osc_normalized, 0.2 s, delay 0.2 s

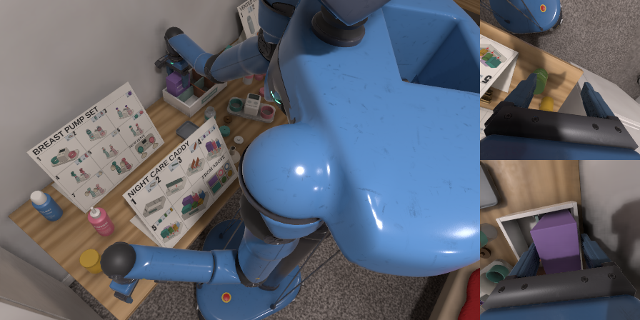R 447 -628 117, 0 0 -100, 86 -51 0, 76. L 375 260 183, 0 0 -100, 25 97 0, 84. Base. Camera 162 433 1131, -3 -55 -83, -99 -10 10

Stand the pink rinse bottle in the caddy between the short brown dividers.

[0.022, 0.102, 0.209, -0.018, 0.009, 0.069, -0.61, 0.000, 0.000, 0.000, 0.000, 0.000, 0.000, -0.79, 0.000, 0.000, 0.000]
